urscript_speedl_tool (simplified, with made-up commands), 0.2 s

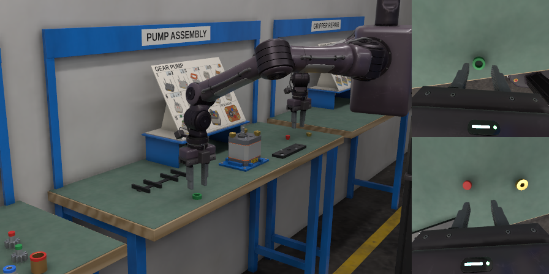R 417 522 2196, 0 100 0, 81 1 58, 40. L -24 546 1490, 0 100 0, 79 0 61, 43. Base. Camera 1444, 0 26 97, 100 -1 0

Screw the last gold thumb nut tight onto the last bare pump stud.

right: speedl(in_tool([0.043, 0.212, 0.043, 0.01, -0.01, -0.60]), a=5)
right: rq_move(162)
left: speedl(in_tool([0.001, 0.002, -0.001, 0.00, 0.00, 0.00]), a=5)
left: rq_move(155)
set_base([0.000, 0.000, 0.00])
